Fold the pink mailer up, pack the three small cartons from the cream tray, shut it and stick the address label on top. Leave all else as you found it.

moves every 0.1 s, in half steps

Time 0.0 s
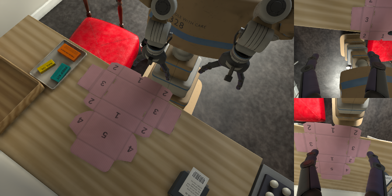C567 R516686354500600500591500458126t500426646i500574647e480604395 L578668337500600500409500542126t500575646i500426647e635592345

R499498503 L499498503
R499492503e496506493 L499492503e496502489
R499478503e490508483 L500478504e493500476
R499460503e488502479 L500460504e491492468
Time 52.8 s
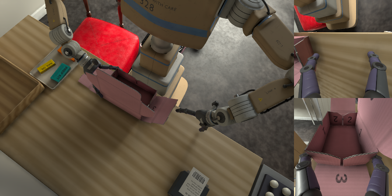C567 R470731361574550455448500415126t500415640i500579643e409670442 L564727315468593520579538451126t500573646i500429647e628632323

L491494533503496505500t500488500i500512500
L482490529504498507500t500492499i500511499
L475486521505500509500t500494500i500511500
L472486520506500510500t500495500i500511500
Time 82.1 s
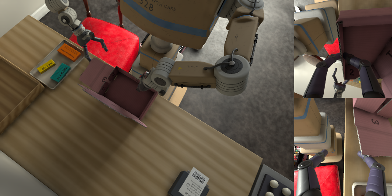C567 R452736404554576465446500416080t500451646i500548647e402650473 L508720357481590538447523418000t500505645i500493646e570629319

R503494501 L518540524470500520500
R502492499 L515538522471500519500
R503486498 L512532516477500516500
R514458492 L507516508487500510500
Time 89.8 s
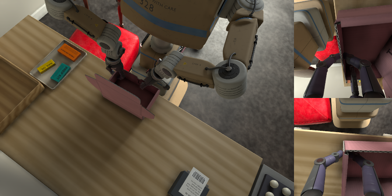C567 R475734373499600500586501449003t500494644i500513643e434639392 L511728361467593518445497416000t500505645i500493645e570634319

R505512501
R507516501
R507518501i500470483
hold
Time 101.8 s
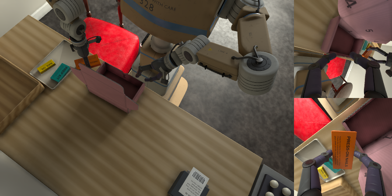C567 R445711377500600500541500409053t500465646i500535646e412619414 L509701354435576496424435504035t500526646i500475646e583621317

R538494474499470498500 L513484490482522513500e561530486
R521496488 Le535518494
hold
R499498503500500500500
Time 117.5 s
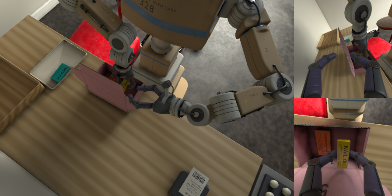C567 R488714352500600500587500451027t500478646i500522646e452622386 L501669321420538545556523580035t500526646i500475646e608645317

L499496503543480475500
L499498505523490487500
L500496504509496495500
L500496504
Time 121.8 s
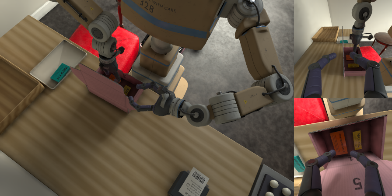C567 R471711361501600500570500428038t500472646i500527646e436620393 L501669321420538546549500587035t500526646i500475646e608645317

R426492544501538502500e441484543
R428492543500538500500e441496545
R425492543500538500500e441500550
R424492541500538500500e445500552
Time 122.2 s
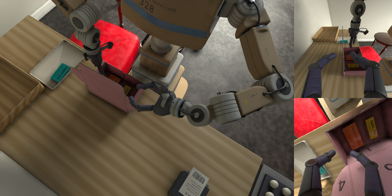C567 R458710368500600500551500414038t500472646i500527646e423617403 L501669321420538546549500587035t500526646i500475646e608645317

R423494542503538501500e447500556
R425496538503538501500
R425496538501538502500
R424496536500538500500
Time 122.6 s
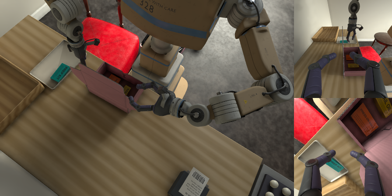C567 R440709377500600500522500402038t500472646i500527646e413618415 L501669321420538546549500587035t500526646i500475646e608645317

R422496537500538500500
R425498534501538502500
R425502529501538502500
R429510520501538502500e481508536
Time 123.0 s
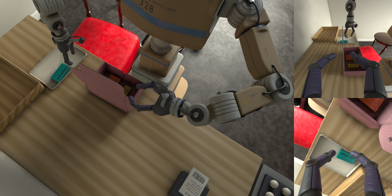C567 R424710383501600501495501400038t500472646i500527646e406620427 L501669321420538546549500587035t500526646i500475646e608645317

R433520508500538500500
R438530492499538503500
R442540480499538503500
R446546471501538502500
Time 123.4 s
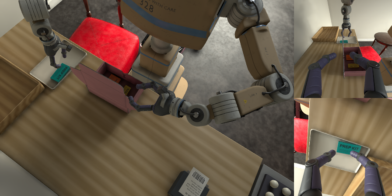C567 R411717381501600501468501405038t500472646i500527646e404624429 L501669321420539546549500587035t500526646i500475646e608645317

R450546469498536501500
R470528480498522501500
R489510493
hold
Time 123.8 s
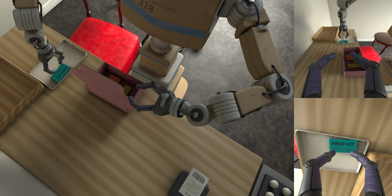C567 R405723377501600501456501410038t500472646i500527646e405628425 L501669321420539546549500587035t500526646i500475646e608645317

R504496502
Rt500494500i500506500
R503498501t500482500i500518500
R501502502t500471500i500530500
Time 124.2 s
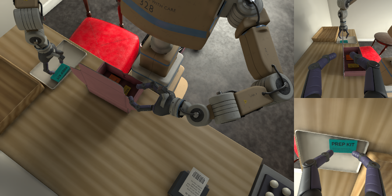C567 R406723377500600500456500410058t500462646i500536647e405628425 L501669321420538546549500587035t500526646i500475646e608645317

R501504502t500468500i500532500
R502504503
R502502503
R501502502
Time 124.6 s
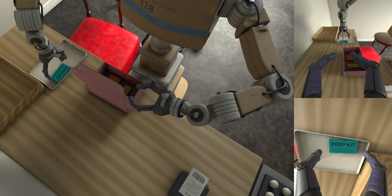C567 R406724377500600500456501410112t500435646i500563647e405629425 L501669321420538546549500587035t500526646i500475646e608645317

R501502502
R501502502t500501500
R501502502
R501504502
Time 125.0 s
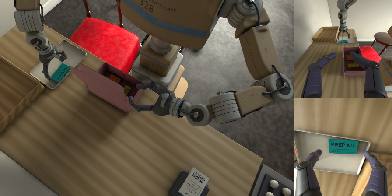C567 R405725377500600500456501410112t500435646i500564647e405630425 L501669321420538546549500587035t500526646i500475646e608645317

hold
R501502502
R501502502
R502504503
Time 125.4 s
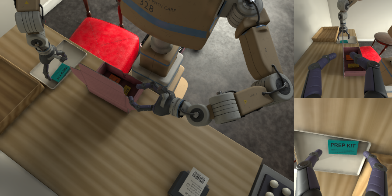C567 R405726377500600500456501410111t500436646i500564647e405630424 L501669321420538546549500587035t500526646i500475646e608645317

R502504503
R501504502500498500500
R501502502
R501502502
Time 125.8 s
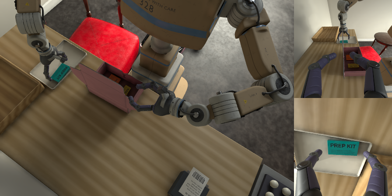C567 R405728377501600501457501410111t500436646i500564647e405631424 L501669321420538546549500587035t500526646i500475646e608645317

R501502502
R501502502
R502502503
R502504503
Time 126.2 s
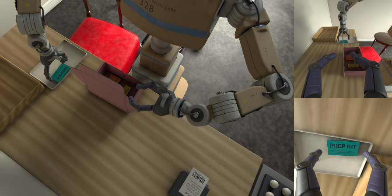C567 R405729377500600500457501410111t500436646i500564647e405632424 L501669321420538546549500587035t500526646i500475646e608645317

R501504502
R501502502
R501502502
R502504503
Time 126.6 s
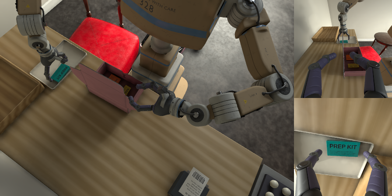C567 R405730377501600500457501410111t500436646i500564647e405633424 L501669321420538546549500587035t500526646i500475646e608645317

R502506503
R501508502
R501518502
R501528502
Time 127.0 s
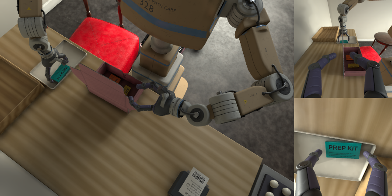C567 R405733377501600501457501410111t500436646i500564647e405634423 L501669321420538546549500587035t500526646i500475646e608645317

R502522503
hold
hold
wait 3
R503496501
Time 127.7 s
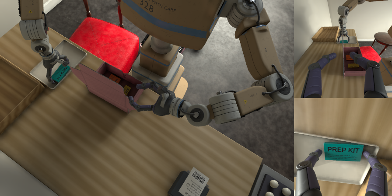C567 R405736377500600500457501410111t500436646i500564647e406636423 L501669321420538546549500587035t500526646i500475646e608645317

R504496500
hold
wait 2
Rt500505500i500495500
hold
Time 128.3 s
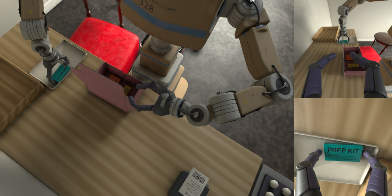C567 R405736377500600500457501410110t500436646i500563647e406636423 L501669321420538546549500587035t500526646i500475646e608645317

Ri500495500
Rt500502500i500495500
Rt500502500i500495500
Rt500497500i500495500
Ri500495500
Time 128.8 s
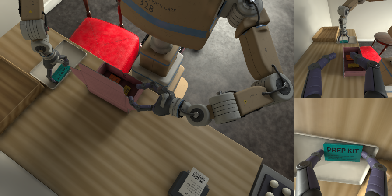C567 R405736377500600500457501410099t500441646i500556646e406636423 L501669321420538546549500587035t500526646i500475646e608645317

Rt500502501
Rt500509501i500490501
Rt500514501i500485501
Rt500511500
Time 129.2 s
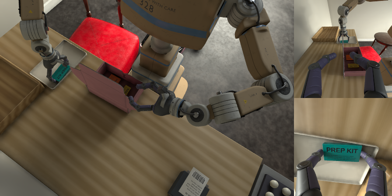C567 R405736377501600500457501410095t500441647i500553647e406636423 L501669321420538546549500587035t500526646i500475646e608645317

Rt500511500i500484500
hold
Rt500509501
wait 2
R501484502
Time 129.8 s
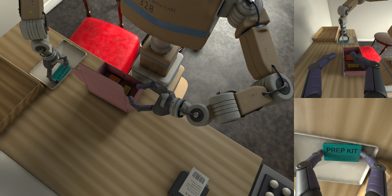C567 R405736377500600500457501410094t500442646i500552647e406636423 L501669321420538546549500587035t500526646i500475646e608645317

R501460502
R504436502500498500500
R508420507500494500500
R519420512500486500500
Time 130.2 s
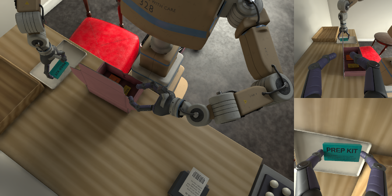C567 R406725377500600500458500409094t500442646i500552647e405630426 L501669321420538546549500587035t500526646i500475646e608645317

R532434521500476500500
R543452526502468499500e497470515
R548460528502464499500e500472512
R551466524500462500500e505474501
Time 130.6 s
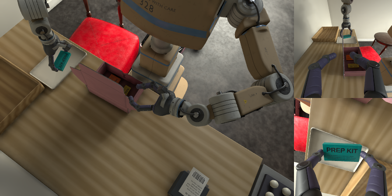C567 R414714382500600500478500402094t500442646i500552647e404623430 L501669321420538546549500587035t500526646i500475646e608645317

R553474516500462500500
R556480505502462499500
R559486494502462499500e520474466
R561490486502462499500e525474456
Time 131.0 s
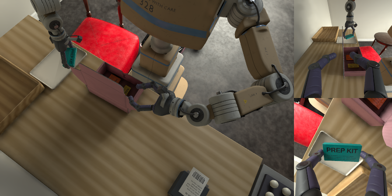C567 R425710383500600500505500400094t500442646i500552647e406619428 L501669321420538546549500587035t500526646i500475646e608645317

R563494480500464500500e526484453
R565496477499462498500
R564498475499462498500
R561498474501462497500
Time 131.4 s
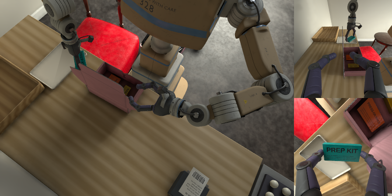C567 R437709378500600500531500405094t500442646i500552647e411616418 L501669321420538546549500587035t500526646i500475646e608645317

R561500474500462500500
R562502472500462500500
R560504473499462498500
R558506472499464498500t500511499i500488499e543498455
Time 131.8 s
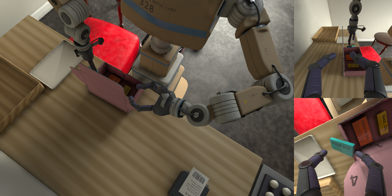C567 R450710372500600501556501417073t500450647i500540647e418616408 L501669321420538546549500587035t500526646i500475646e608645317

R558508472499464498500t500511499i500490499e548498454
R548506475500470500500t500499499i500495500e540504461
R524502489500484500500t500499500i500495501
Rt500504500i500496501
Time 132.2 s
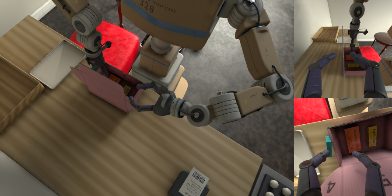C567 R459712367500600501571501430061t500455646i500532646e426616401 L501669321420538546549500587035t500526646i500475646e608645317

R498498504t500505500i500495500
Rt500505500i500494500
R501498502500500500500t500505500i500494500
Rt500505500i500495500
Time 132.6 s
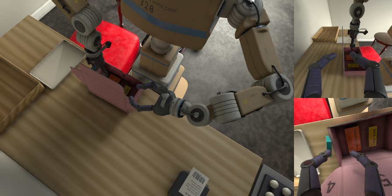C567 R459712367500600501571500430048t500461646i500526647e426617401 L501669321420538546549500587035t500526646i500475646e608645317

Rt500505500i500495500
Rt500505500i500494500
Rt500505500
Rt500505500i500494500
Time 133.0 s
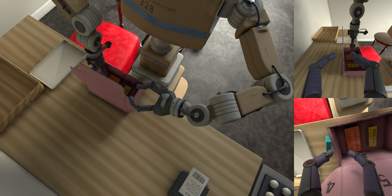C567 R459712367500600501571501430036t500467646i500520647e426617401 L501669321420538546549500587035t500526646i500475646e608645317

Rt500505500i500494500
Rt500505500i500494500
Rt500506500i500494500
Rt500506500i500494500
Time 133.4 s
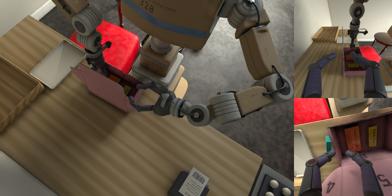C567 R459712367500600501571501430023t500473646i500513647e426617401 L501669321420538546549500587035t500526646i500475646e608645317

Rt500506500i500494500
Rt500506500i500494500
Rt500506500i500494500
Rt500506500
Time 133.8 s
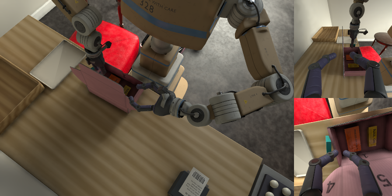C567 R459712367500600501571501430010t500481646i500507647e426617401 L501669321420538546549500587035t500526646i500475646e608645317

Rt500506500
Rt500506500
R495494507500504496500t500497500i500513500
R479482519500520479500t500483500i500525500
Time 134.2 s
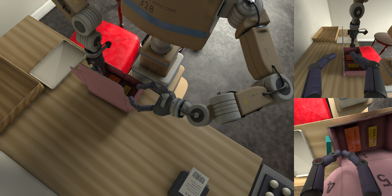C567 R459712367501600501571500429003t500487646i500506647e425617401 L501669321420538546549500587035t500526646i500475646e608645317

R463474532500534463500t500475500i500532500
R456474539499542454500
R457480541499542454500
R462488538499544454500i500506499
